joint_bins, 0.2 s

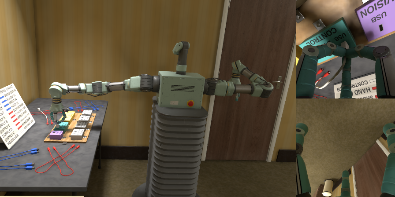R joints 97 100 -67 128 -134 150 150, 232 -475 273, 0 0 -100, 100 0 0, 142, tips 0 -82 147, 71 41 147, -71 41 147. L joints 62 60 103 63 -34 -115 -84, 52 795 77, 0 1 -100, -100 -3 0, 2, tips 0 8 131, 9 -3 133, -9 -3 133. Torso joints 310. Base. Camera -1480 360 719, 96 -10 -27, -9 -99 7

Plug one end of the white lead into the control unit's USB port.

128 128 129 128 128 129 128 255 128 128 128 128 128 128 128 128 128 125 128 131 127 128 130 128 0 128 128 128 128 128 128 128 128 128 128 128 128 128
